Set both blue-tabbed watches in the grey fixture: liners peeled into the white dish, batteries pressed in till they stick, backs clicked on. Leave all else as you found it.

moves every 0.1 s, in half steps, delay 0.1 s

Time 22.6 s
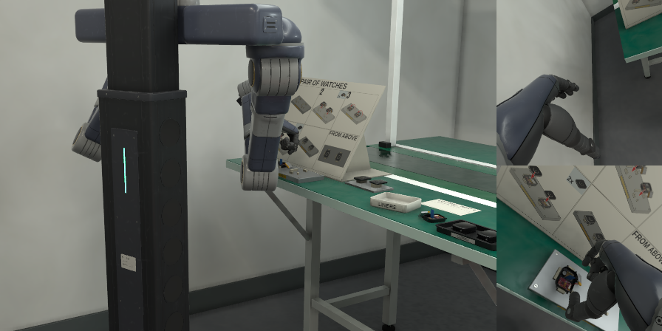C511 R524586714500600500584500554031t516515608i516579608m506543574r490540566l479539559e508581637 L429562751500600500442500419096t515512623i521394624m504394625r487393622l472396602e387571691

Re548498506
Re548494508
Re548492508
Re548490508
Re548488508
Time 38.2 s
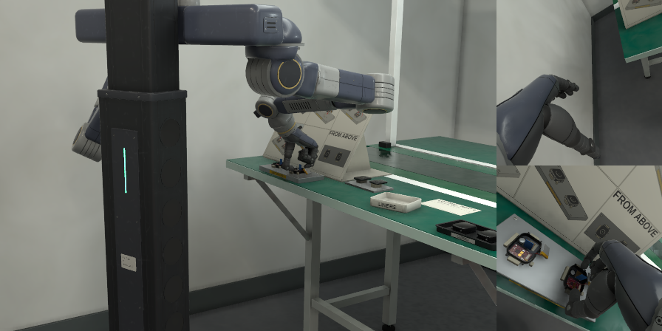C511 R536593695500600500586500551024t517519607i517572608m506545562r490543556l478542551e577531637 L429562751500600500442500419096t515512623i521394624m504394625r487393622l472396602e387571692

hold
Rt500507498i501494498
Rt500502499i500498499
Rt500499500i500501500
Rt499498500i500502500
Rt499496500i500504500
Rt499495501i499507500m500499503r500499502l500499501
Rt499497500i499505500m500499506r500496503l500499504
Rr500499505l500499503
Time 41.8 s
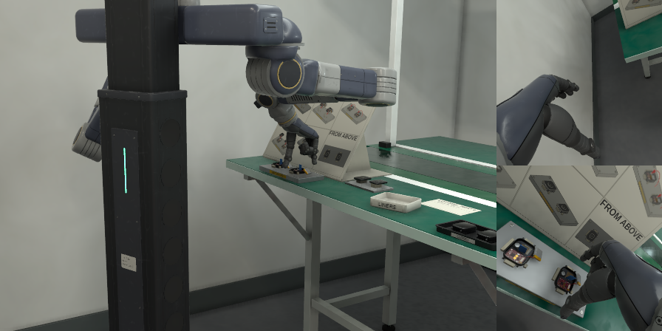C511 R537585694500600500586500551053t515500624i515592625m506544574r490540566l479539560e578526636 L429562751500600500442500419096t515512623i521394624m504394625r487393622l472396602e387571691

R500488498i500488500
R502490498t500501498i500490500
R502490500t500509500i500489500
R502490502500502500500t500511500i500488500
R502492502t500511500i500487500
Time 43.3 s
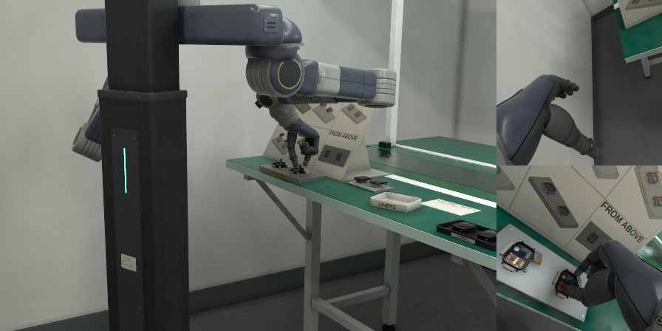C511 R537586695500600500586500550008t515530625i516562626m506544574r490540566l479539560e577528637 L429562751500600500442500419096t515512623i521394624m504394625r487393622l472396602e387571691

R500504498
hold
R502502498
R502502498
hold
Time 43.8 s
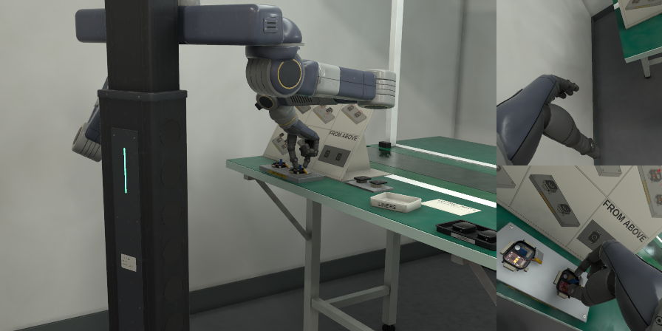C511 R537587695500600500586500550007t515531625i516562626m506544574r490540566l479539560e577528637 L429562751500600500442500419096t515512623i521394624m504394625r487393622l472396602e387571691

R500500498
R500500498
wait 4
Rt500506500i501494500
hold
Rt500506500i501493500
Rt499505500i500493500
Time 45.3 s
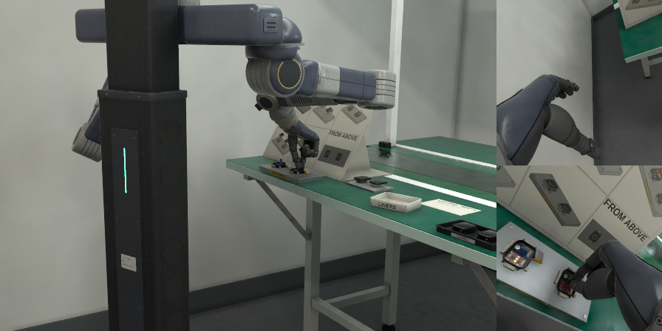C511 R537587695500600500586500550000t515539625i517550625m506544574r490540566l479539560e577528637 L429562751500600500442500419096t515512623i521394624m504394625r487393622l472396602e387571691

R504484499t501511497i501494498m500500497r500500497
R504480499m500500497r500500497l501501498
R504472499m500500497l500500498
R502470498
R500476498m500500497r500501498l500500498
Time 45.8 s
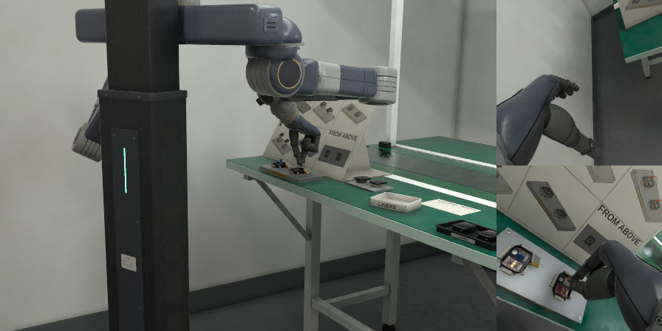C511 R538582696500600500586500550000t515539625i517550625m506544568r490540561l479540555e578525636 L429562751500600500442500419096t515512623i521394624m504394625r487393622l472396602e387571691

R498484498
hold
Rm500500499r499501498l500501499
hold
hold
R503496493
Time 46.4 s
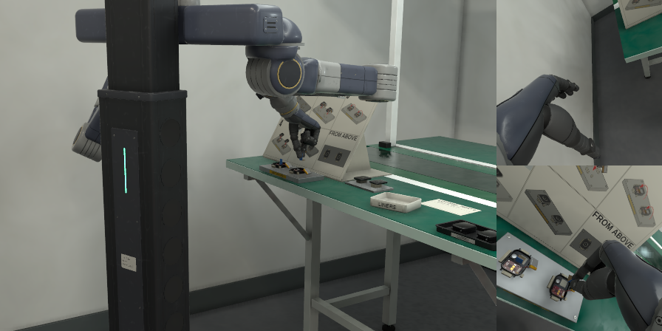C511 R538579696500600500586500550000t515539625i517550625m506544565r490542558l478541553e578524637 L429562751500600500442500419096t515512623i521394624m504394625r487393622l472396602e387571691

R508494485
R524494460500496502500e525488453
R542494434498488502500e542484412
R553498416498482502500e547486377
R555500412497478505500e537486356
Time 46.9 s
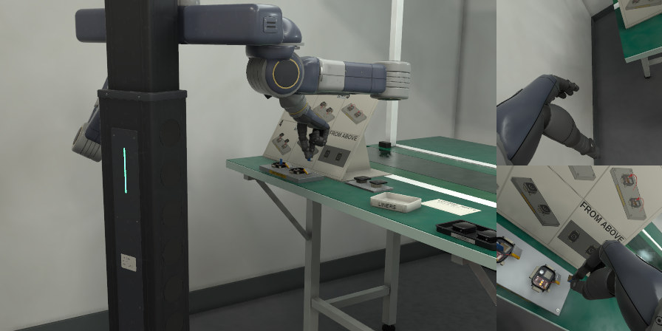C511 R546578683499600499582501557000t515539625i517550625m506544565r490542558l478541553e586521619 L429562751500600500442500419096t515512623i521394624m504394625r487393622l472396602e387571691

R555500412497474505500e522478338
R555500412497472505500e502474325
R554500410495470505500
R555498412495470505500
R555500412495468505500e433458337
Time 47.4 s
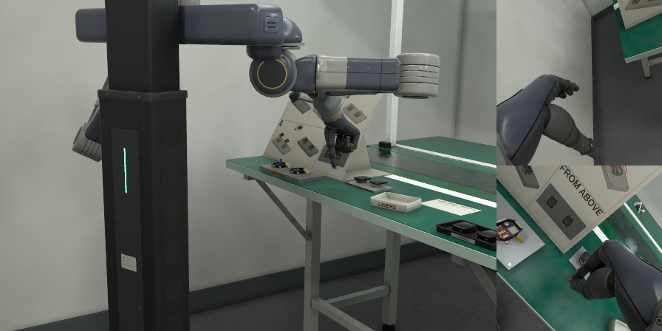C511 R561578659495600494564508577000t515539625i517550625m506544565r490542558l478541553e583515572 L429562751500600500442500419096t515512623i521394624m504394625r487393622l472396602e388571691

R557500412494468503500
R557502412494470503500
R555506414494470503500
R555508414494470503500
R553512414494472501500
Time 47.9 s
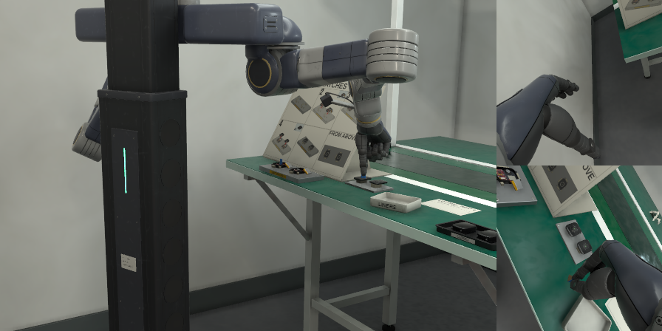C511 R576580635494599487539514591000t515539625i517550625m506544565r490542558l478541553e561504543 L429562751500600500442500419096t515512623i521394624m504394625r487393622l472396602e388571691

R548524421494476501500e454502465
R540534433496480503500e476478490
R525536457498488500500e494478501
R511534480498494498500e505500503
R501524494
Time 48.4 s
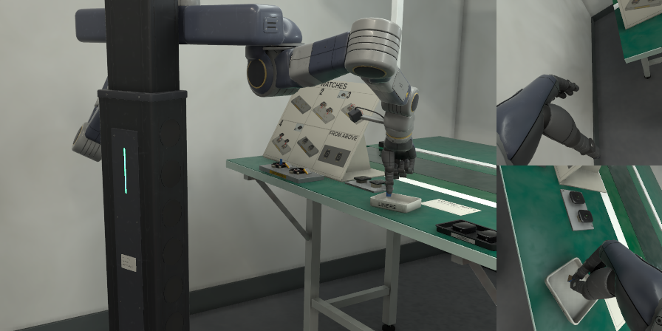C511 R585588620495599484526517595000t515539625i517550625m506544565r490542558l478541553e555502538 L429562751500600500442500419096t515512623i521394624m504394625r487393622l472396602e388571692

R500512498
hold
R498500500
hold
hold
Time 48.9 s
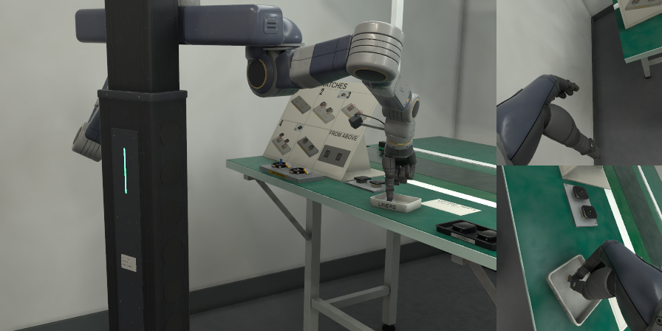C511 R585590621495598483525517595000t515539625i517550625m506544565r490542558l478541553e556503539 L429562751500600500442500419096t515512623i521394624m504394625r487393622l472396602e387571692

Rt502511497i501495498
hold
hold
R498500498
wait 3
Rt501505498i500497499
Rt500499500i500501500
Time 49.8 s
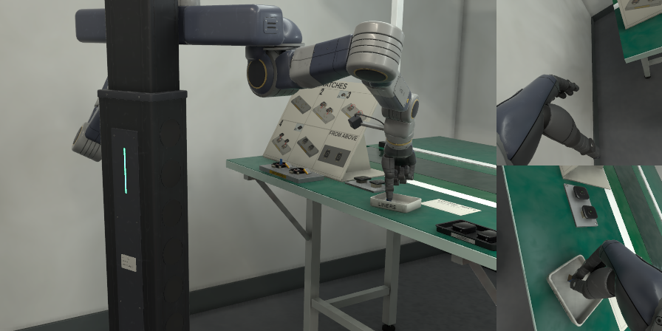C511 R585590621496598483525517595000t515540625i517550625m506544565r490542558l478541553e556503539 L429562751500600500442500419096t515512623i521394624m504394625r487393622l472396602e387571692

Rt500499500i500502501
Rt500498500i500503501
Rt500497500i499505502
Rt500493499i498513501m500500502r500500502l500500502
Rt500492499i498512500m500499505r500499504l500499504
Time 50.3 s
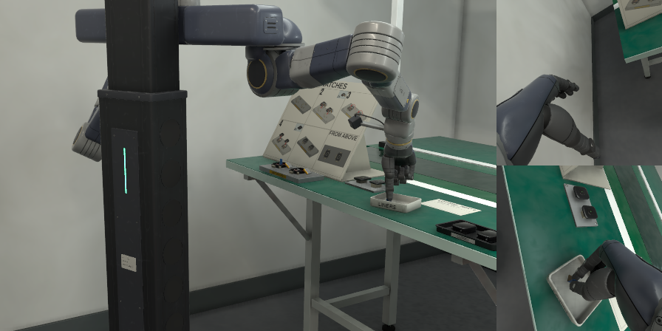C511 R585590621496598483525517595000t515536625i517553626m506544565r490542558l478541553e556503539 L429562751500600500442500419096t515512623i521394624m504394625r487393622l472396602e387571692

Rt500496499i499508499m500500503r500500504
Rm500500502r500500503l501499504
Rm500500502r500500502
R498494500m500500502r500500502
R496484503m500500502r500500502l500500501
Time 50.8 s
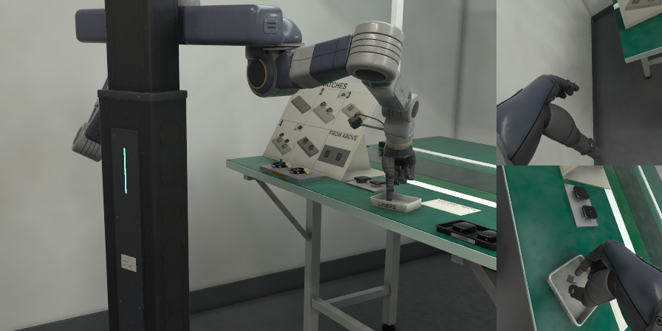C511 R585590621495598483525517595008t515530624i516563625m506544570r490541563l479539558e556503539 L429562751500600500442500419096t515512623i521394624m504394625r487393622l472396602e387571692

R485472519502502500500m500500502
R467460546502508500500m500500502
R454458568502512500500i500499500m500500502r500499501e534470535
R448466581504516499500m500500502e548486543
R445474586506518499500e558494557
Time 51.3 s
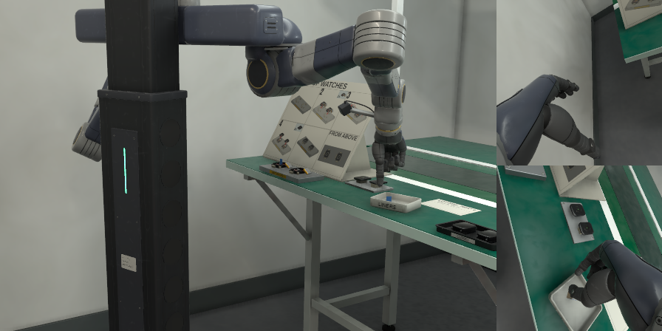C511 R578581632495599485532516594008t515530624i516563625m506544573r490541565l478539559e562497545 L429562751500600500442500419096t515512623i521394624m504394625r487393622l472396602e387571692

R443480586506522497500e569502574
R441488587504524497500e578518591
R441494589506526499500e579532609
R443496588506526499500e572538628
R443498588506526497500e562536644
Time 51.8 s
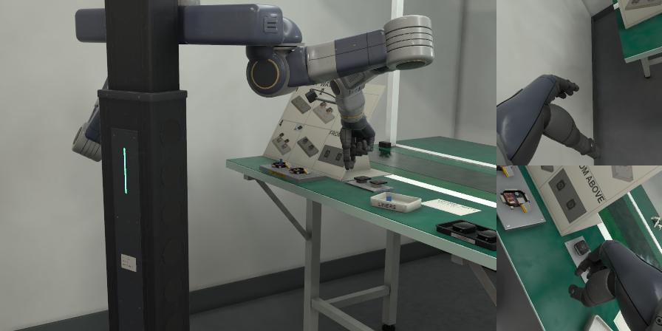C511 R562578657494599490551511586008t515530624i516562625m506544574r490540566l478539559e582502572 L429562751500600500442500419096t515512623i521394624m504394625r487393622l472396602e388571691

R441498589506528497500e543532663
R441498589506528497500e521528669
R439500587506526497500e502524664
R439500587505524495500e483520659
R441500587503524495500e462520652
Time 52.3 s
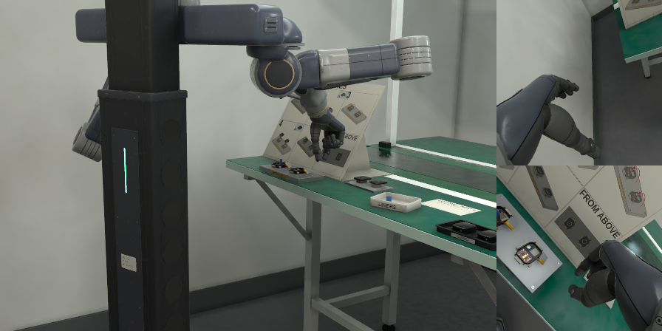C511 R547578682496600496570506571008t515530624i516562625m506544574r490540566l478539559e586509617 L429562751500600500442500419096t515512623i521394624m504394625r487393622l472396602e388571691

R441502589504524497500e451520636
R441506589504522497500e443520621
R441508587503518495500e431518613
R444516580503516495500e430520594
R453526571504514497500e435526573
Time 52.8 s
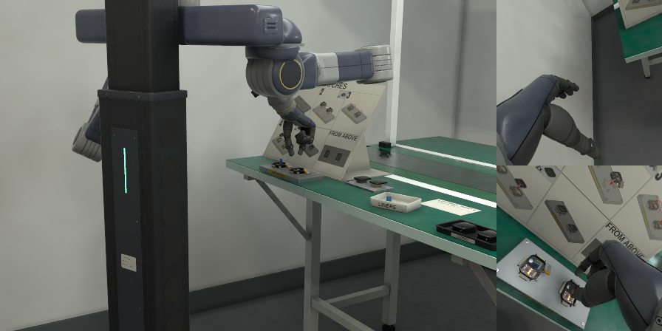C511 R531579706499600499584501555008t515530624i516562625m506544574r490540566l478539559e570515649 L429562751500600500442500419096t515512623i521394624m504394625r487393622l472396602e388571691

R466532550502508500500e451526548
R483528523502504500500e472518525
R497522505e491512508
R502514498
R502506498
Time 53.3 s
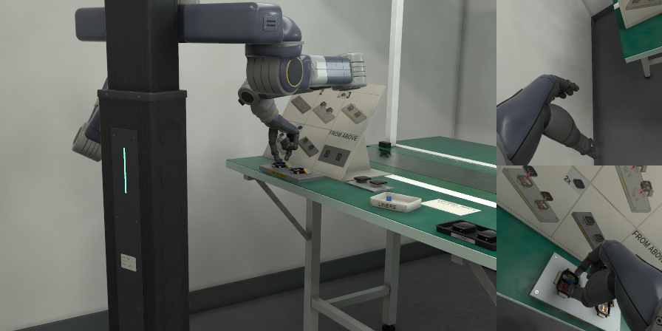C511 R525587716500600500587500549008t515530624i516562625m506544574r490540566l478539559e563519656 L429562751500600500442500419096t515512623i521394624m504394625r487393622l472396602e388571691

R500500498
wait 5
R502500498
hold
hold
hold
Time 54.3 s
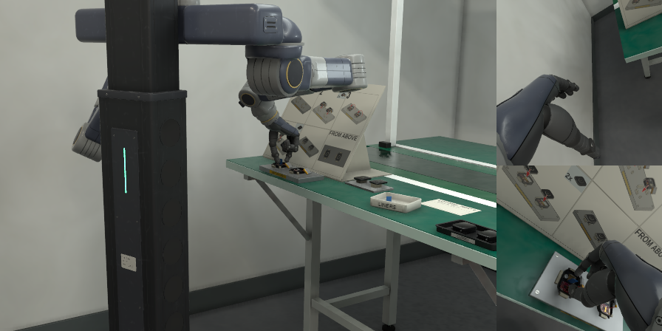C511 R525587716500600500587500550007t515530624i516562625m506544574r490540566l478539559e563520656 L429562751500600500442500419096t515512623i521394624m504394625r487393622l472396602e388571691

Rt500504500i500496500
hold
Rt500504500i500495500
Rt500504500i500495500
Rt500504500i501495500
Rt500504500i501495500
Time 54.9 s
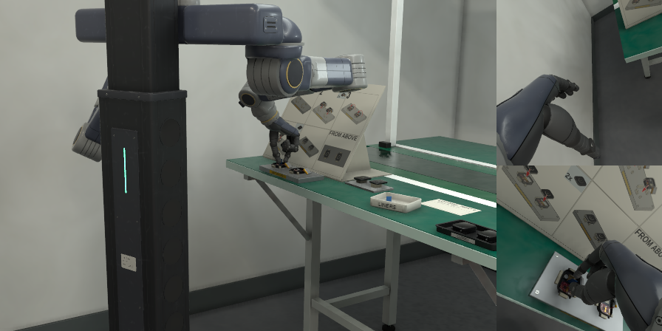C511 R525587716500600500587500550000t515536624i516556626m506544574r490540566l478539559e563520656 L429562751500600500442500419096t515512623i521394624m504394625r487393622l472396602e388571691

Rt500504500i501495500
Rt500504500
R502496498t500504500
R502494498t500502499i500496499
R502490498t501506497i501492497m500500497r500500498l501500498
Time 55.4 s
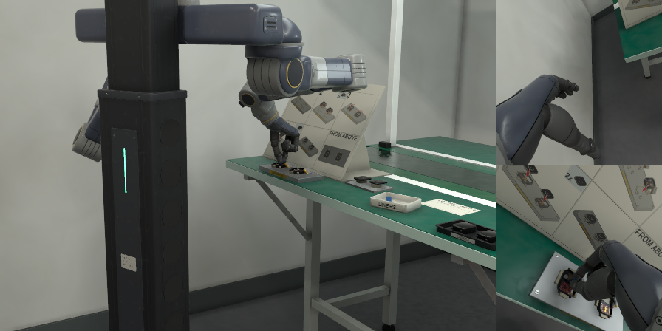C511 R525587716500600500587500550000t515540625i517553626m506544574r490540566l478539559e563519656 L429562751500600500442500419096t515512623i521394624m504394625r487393622l472396602e388571691

R504486499r500500497
R504478499t501508498i501493498m500500497l501501497
R504470499m500500497r500500497
R502470498t501507498m500500497r500500497l500500498
R500476498i501492497m500500497l500500498
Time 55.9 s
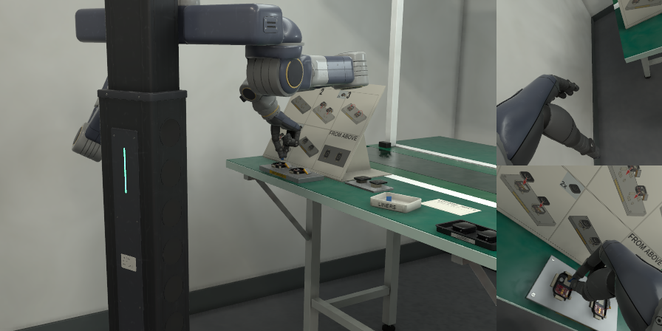C511 R526582716500600500587500550000t515540624i517551626m506544570r490540562l479540556e564517655 L429562751500600500442500419096t515512623i521394624m504394625r487393622l472396602e388571691

R499484496m500500497r500501497l500500498
hold
hold
Ri501493498m500501498r500501499l500501499
hold
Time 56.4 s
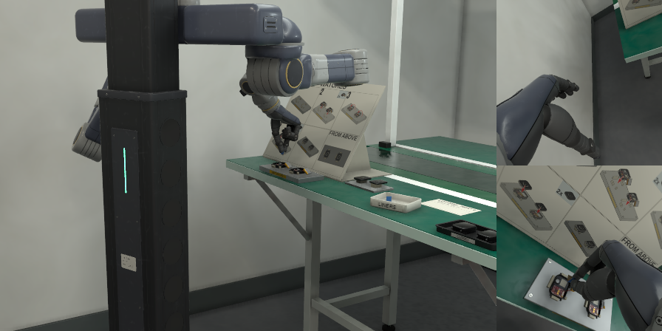C511 R526579716500600500587500550000t515540624i517551625m506544567r490541559l478540554e564516655 L429562751500600500442500419096t515512623i521394624m504394625r487393622l472396602e388571691

Re500512500
Re501550496
R500498498e499580492
Re494586489
Re486588488
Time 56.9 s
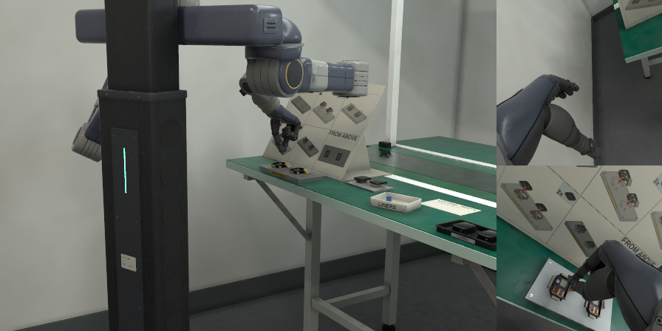C511 R526579716500600500587500550000t515540624i517551625m506545565r490542558l478541553e563530653 L429562751500600500442500419096t515512623i521394624m504394625r487393622l472396602e387571691

R500500498e476586490
Re472580488
Re466574489
Re462570488
Re458566489
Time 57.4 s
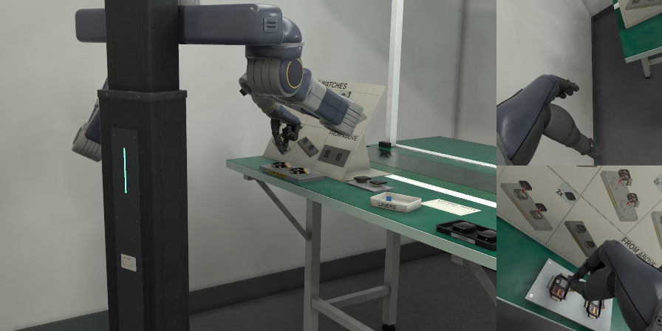C511 R526579716500600500587500550000t515540624i517551625m506545565r490542558l478541553e555552650 L429562751500600500442500419096t515512623i521394624m504394625r487393622l472396602e387571691

Re454560489
Re452554490
Re447550488
Re445546489
R501498496e448538490
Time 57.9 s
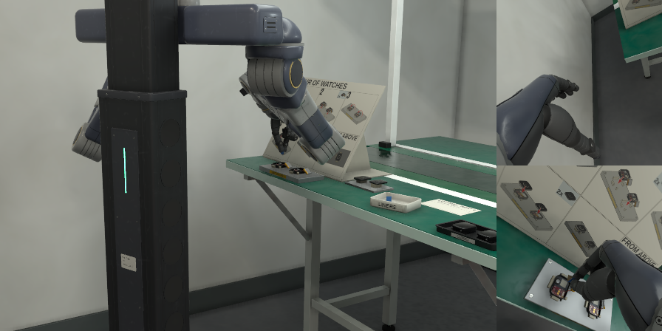C511 R526579716500600500587500550000t515540624i517551625m506545565r490542558l478541553e542566647 L429562751500600500442500419096t515512623i521394624m504394625r487393622l472396602e387571691

R503494493e456530491
R514492475502498500500e452538477
R533492444500496500500e448556452
R549496417500494498500e463556433
R558496407500490498500e482548426
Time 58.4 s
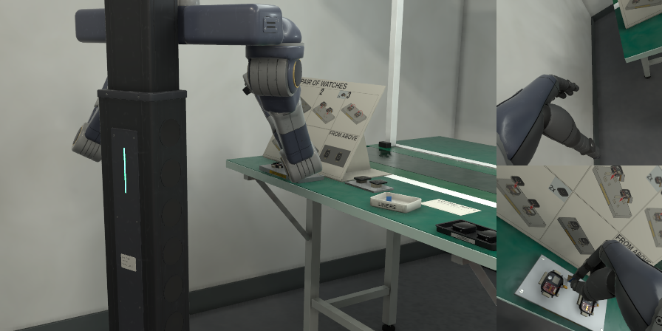C511 R531578708499600500586501551000t515540624i517551625m506545565r490542558l478541553e529579637 L429562751500600500442500419096t515512623i521394624m504394625r487393622l472396602e387571691

R560496407500488500500e494538426
R558498407500488500500
R556500408500488500500
R556500406500486500500
R556500406500484498500
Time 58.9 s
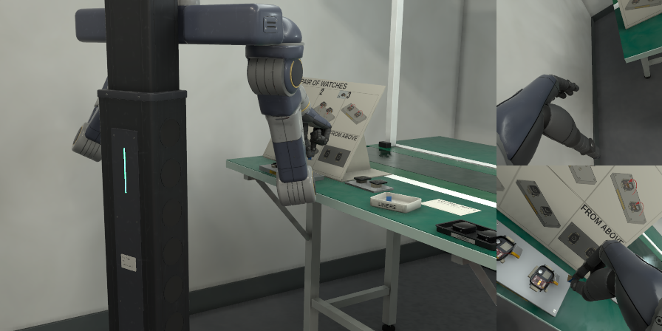C511 R547577683499600501579500561000t515540624i517551625m506545565r490542558l478541553e527588616 L429562751500600500442500419096t515512623i521394624m504394625r487393622l472396602e388571691

R558500407500484498500
R558500407498484500500
R558500407498484500500
R556500408500484498500
R556500406500484498500
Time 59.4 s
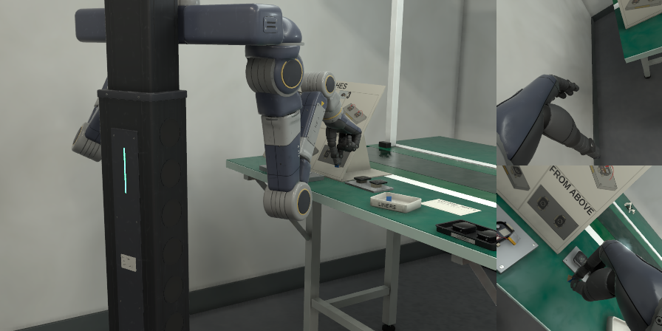C511 R563577657500600500569500572000t515540624i517551625m506545565r490542558l478541553e520590603 L429562751500600500442500419096t515512623i521394624m504394625r487393622l472396602e388571691

R558500406498484500500
R558504407498486500500
R556506410500486500500
R553510412500486500500
R551516417500488500500e530498485
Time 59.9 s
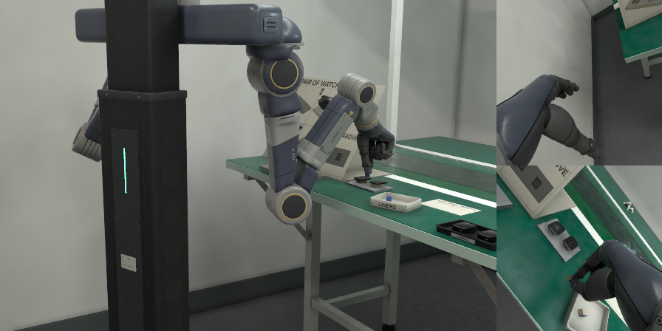C511 R578578632500600501559500581000t515540624i517551625m506545565r490542558l478541553e525590603 L429562751500600500442500419096t515512623i521394624m504394625r487393622l472396602e388571691

R550526419498490500500e523498478
R543536426498492498500e510498486
R527540455
R511536480500498500500
R503524493
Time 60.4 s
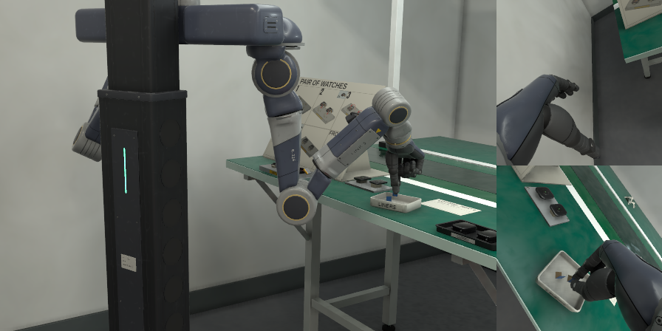C511 R589587615500600500553500585000t515540624i517551625m506545565r490542558l478541553e526590600 L429562751500600500442500419096t515512623i521394624m504394625r487393622l472396602e388571691

R500512498
hold
hold
hold
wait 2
R498500498
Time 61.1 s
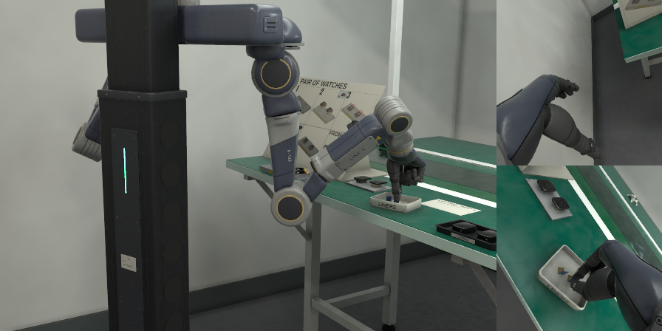C511 R589590615500600500552500585000t515540624i517551625m506545565r490542558l478541553e524590600 L429562751500600500442500419096t515512623i521394624m504394625r487393622l472396602e388571691

hold
hold
Rt502507498i501494498
Rt501503499i501498499
Rt500499500i500501500
Rt500498500i500502500
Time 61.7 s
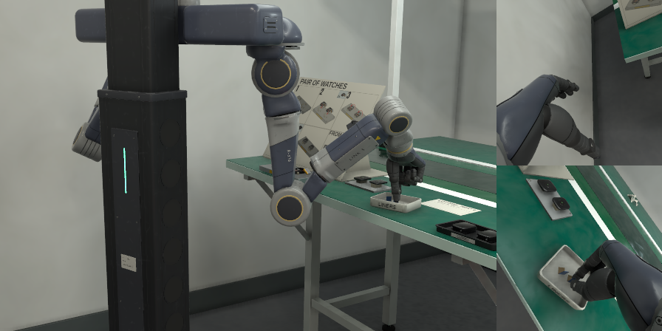C511 R589590615500600500552500585000t515540624i517551626m506545565r490542558l478541553e524590600 L429562751500600500442500419096t515512623i521394624m504394625r487393622l472396602e388571691

Rt500497500i499502500
Rt500496500i499503500
Rt500491500i498511500m500499503r500500502l500500502
Rt500487500i498516500m500498504
Rt500490500i499513500m500500503l501498503
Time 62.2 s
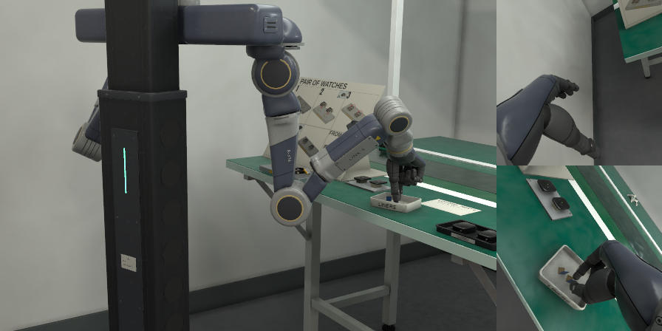C511 R589590615500600500552500585004t515532624i516559626m507544567r490542559l478541554e524590600 L429562751500600500442500419096t515512623i521394624m504394625r487393622l472396602e388571691

Rm500500502r500500502l501498504
Rm500500502l500499502
Rm500500502r500500502l500500502
Rm500500502r500500502l500500502
R498494500m500500502
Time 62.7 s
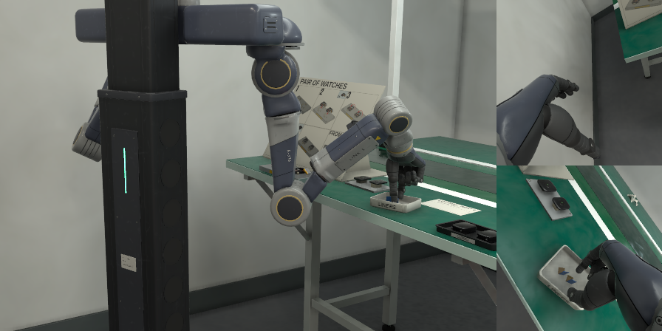C511 R589590615500600500552500585017t515524624i515569626m507544570r490542562l478539558e524590600 L429562751500600500442500419096t515512623i521394624m504394625r487393622l472396602e388571691

R497484505m500500502r500500502
R484472525502502502500m500500502
R468464552505504507500m500500502
R455466572506506511500r500499501
R448472581508508513500
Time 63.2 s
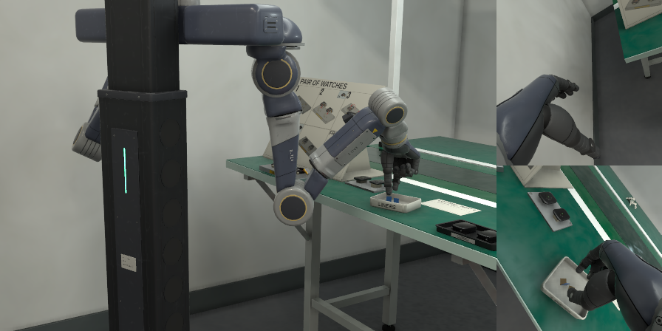C511 R584583623496600502554500584017t515524624i515569626m507543573r490541565l478539559e525590601 L429562751500600500442500419096t515512623i521394624m504394625r487393622l472396602e388571691

R445480584510510515500r500499501
R445486584513510516500
R445492584515510518500
R445496586515512520500
R445498586515512520500
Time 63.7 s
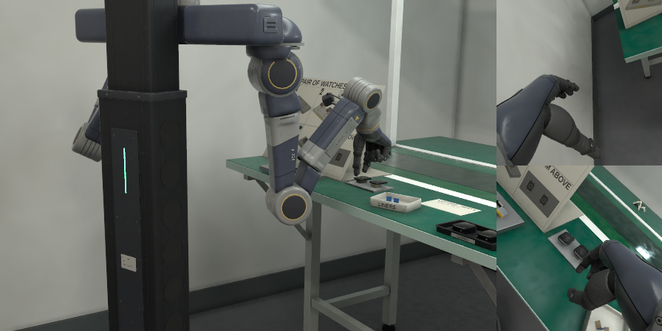C511 R568579648482598514562500579017t515524624i515569626m507543574r490540566l478539559e520590602 L429562751500600500442500419096t515512623i521394624m504394625r487393622l472396602e388571691

R445500586517512517500
R445502584517512517500
R445500584517514517500
R447500584519514517500
R447502584519512517500
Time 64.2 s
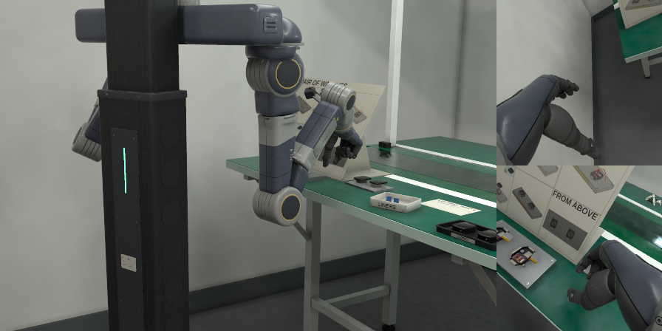C511 R552579673469590530571500571017t515524624i515569626m507543574r490540566l478539559e515591599 L429562751500600500442500419096t515512623i521394624m504394625r487393622l472396602e388571691

R445502584517510516500
R445502584516510514500
R445504586516510512500
R445506584514510510500
R453512571509508507500
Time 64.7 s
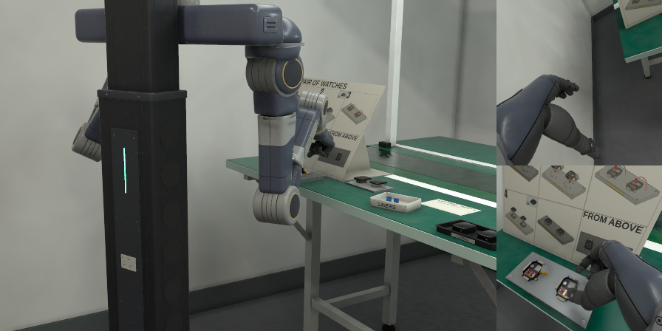C511 R537580697461580546577500564017t515524624i515569626m507543574r490540566l478539559e517591601 L429562751500600500442500419096t515512623i521394624m504394625r487393622l472396602e388571691

R466516552507504505500
R482516527505502503500
R495514509
R500510500
hold
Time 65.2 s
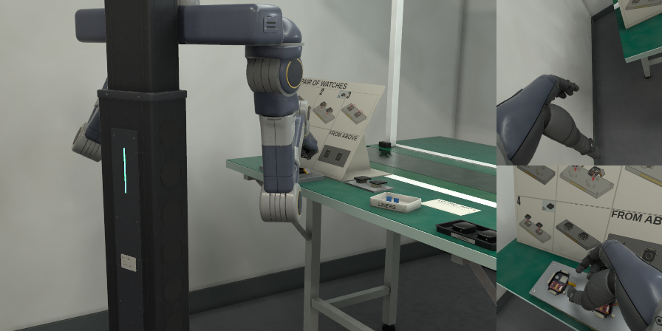C511 R530584708460577550579500562017t515524624i515569626m507543574r490540566l478539559e518591602 L429562751500600500442500419096t515512623i521394624m504394625r487393622l472396602e387571691

R501500496
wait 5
R502498498
hold
hold
R503506506500494500500
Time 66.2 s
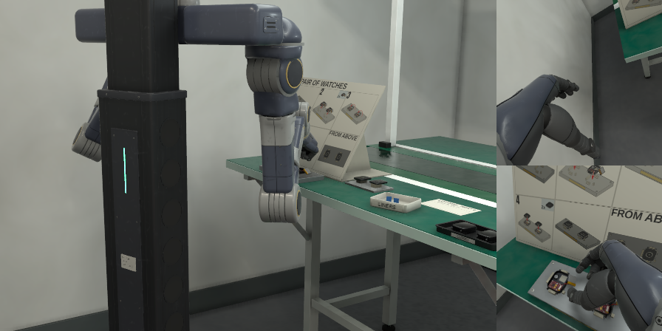C511 R530584707460577550579500562017t515524624i515569626m507543574r490540566l478539559e518591602 L429562751500600500442500419096t515512623i521394624m504394625r487393622l472396602e387571691

R504512512500490500500
R502518514502486500500
R500522514502486500500
R502520510500490500500
R499514504
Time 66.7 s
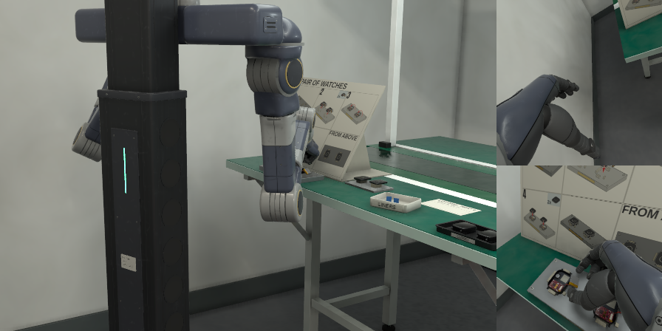C511 R530588711455577546572500570017t515524624i515569626m507543574r490540566l478539559e519591603 L429562751500600500442500419096t515512623i521394624m504394625r487393622l472396602e387571691

R498508500
R498504498
hold
hold
Rt500508500i500494500
Rt500510500
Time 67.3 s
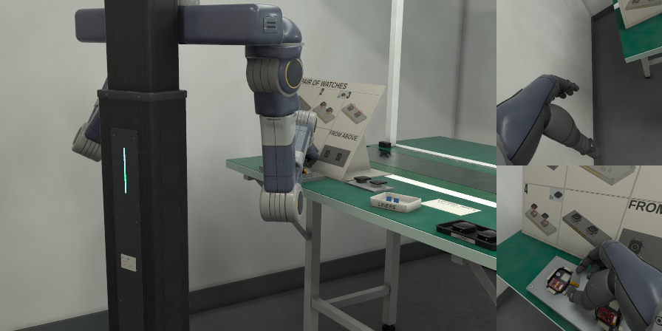C511 R530590711455577546571500570017t515525624i515569626m507543574r490540566l478539559e518591602 L429562751500600500442500419096t515512623i521394624m504394625r487393622l472396602e388571691

Rt500504500i500494500
Rt500504500i501494500
Rt500502499i501495499
Rm500500498r500500498l501500498
Rm500500497r500500497
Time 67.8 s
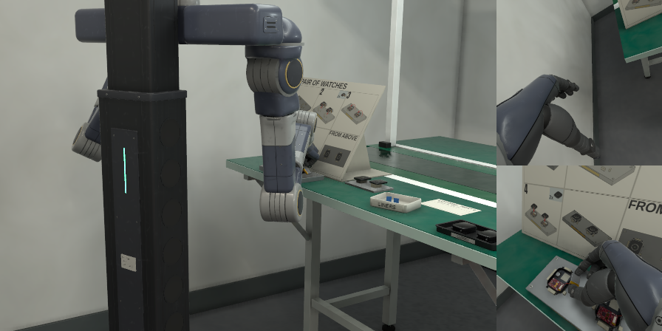C511 R530590711455577546571500570008t515530625i516563626m507543574r490540566l478539559e518591602 L429562751500600500442500419096t515512623i521394624m504394625r487393622l472396602e388571691

R500500498i500497499l501500497
Rm500500498r500501498l500501498
hold
hold
R496496501476508480500
R490490502453516459500
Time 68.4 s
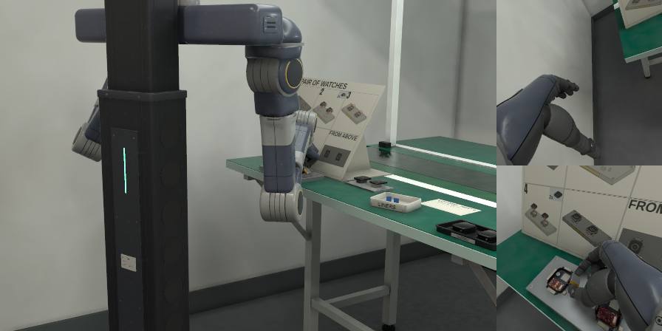C511 R530590711457578544572500570008t516530624i516563626m507544570r490541562l479540556e521590606 L429562751500600500442500419096t515512623i521394624m504394625r487393622l472396602e387571691

R491488506443520450500e564468619
R491488508441520451500
R491488508438518453500
R489488508438516455500
R493488509452512465500e470452588
